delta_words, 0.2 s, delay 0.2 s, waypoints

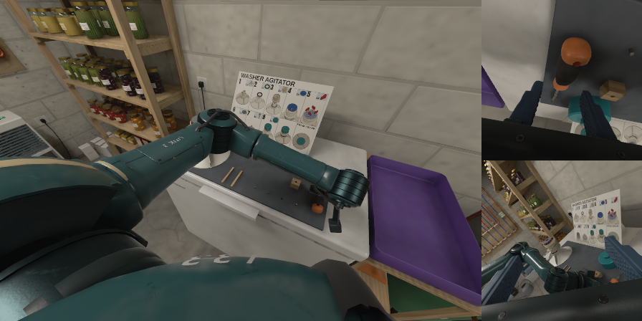R 373 131 140, -52 7 85, 81 35 47, 110. L 267 439 307, 26 82 52, -90 0 45, 50. Camera 1355, 0 70 72, 100 0 0

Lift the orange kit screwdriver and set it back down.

R down 1 tipaway 0 L down 24 near 1 tipaway 0
